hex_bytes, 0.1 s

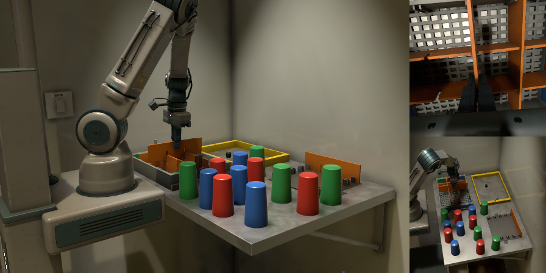R -108 315 1341, -7 100 6, -56 -9 82, 3. Base. Camera 413, -1 21 98, 100 3 0

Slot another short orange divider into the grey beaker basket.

7DE81680A7F3802829FFF800800800
